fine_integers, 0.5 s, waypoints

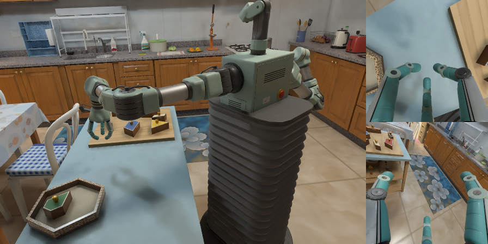R 287 -417 293, 86 31 -40, 30 -95 -9, 142, tips 0 -82 147, 71 41 147, -71 41 147. L 394 594 147, 14 4 -99, 88 -47 11, 30, tips 0 23 146, 20 -11 146, -20 -11 147. Base. Camera -600 888 665, 72 -55 -43, -62 -78 -4
28717,-41651,29320,-24279,-2973,-15594,14210,0,-8198,14661,7075,4082,14672,-7070,4081,14674,39424,59427,14740,26439,15974,2207,3038,0,2348,14632,2013,-1139,14639,-1994,-1138,14677,0,0,0

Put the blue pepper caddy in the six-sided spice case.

28673,-41678,29305,-24255,-3011,-15681,14210,0,-8180,14669,7068,4079,14675,-7068,4079,14675,44732,52276,14743,29941,6058,3160,2972,0,2356,14630,1962,-1185,14661,-1980,-1140,14681,1,3,-1
